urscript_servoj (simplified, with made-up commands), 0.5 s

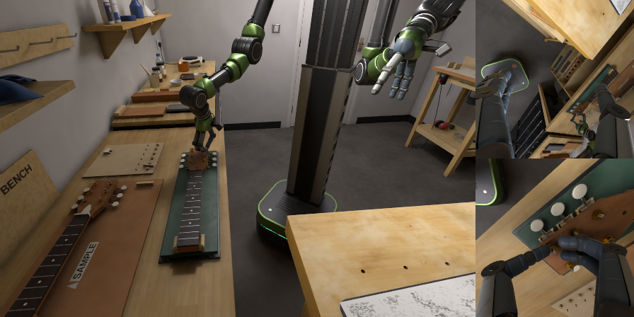R joints 1 31 48 -5 -110 -10, 599 -233 54, 15 3 -99, 98 15 15, 12, tips 0 -15 129, 12 13 130, -12 15 131. L joints 32 -4 141 40 -92 148, 441 324 348, 27 -9 -96, 91 -31 29, 126, tips 0 75 145, 12 -74 147, -12 -74 147. Torso joints 831. Base. Camera 1182 360 557, -67 -49 -56, -58 81 -2
right: servoj([0.0147, 0.5342, 0.8419, -0.0882, -1.9120, -0.1798])
right: rq_move(231)
right: set_thumb([0.000, -0.015, 0.129])
right: set_index([0.012, 0.013, 0.130])
right: set_middle([-0.012, 0.015, 0.131])
left: servoj([0.5578, -0.0626, 2.4597, 0.7057, -1.6122, 2.5911])
left: rq_move(0)
left: set_thumb([0.000, 0.075, 0.145])
left: set_index([0.012, -0.074, 0.147])
left: set_middle([-0.012, -0.074, 0.147])
set_torso([0.831])
set_base([0.000, 0.000, 0.0000])

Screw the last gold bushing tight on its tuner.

right: servoj([-0.0391, 0.3873, 1.0769, -0.5442, -1.5510, -1.3936])
right: set_index([0.012, 0.014, 0.130])
set_base([0.000, 0.000, 0.0001])
